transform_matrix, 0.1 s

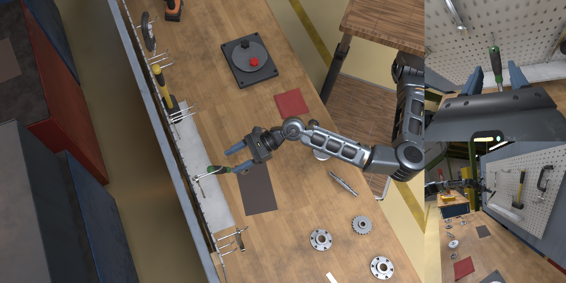R 894 -449 475, 65 -65 -39, -70 -71 0, 56. Camera 1337 -249 1795, -34 -20 -92, -41 91 -5
matrix: 0.276 -0.704 0.654 0.894 -0.279 -0.710 -0.646 -0.449 0.920 -0.004 -0.392 0.475; gripper: 0.056

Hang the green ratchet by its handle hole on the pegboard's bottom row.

matrix: 0.278 -0.702 0.656 0.867 -0.279 -0.712 -0.644 -0.422 0.919 -0.004 -0.394 0.489
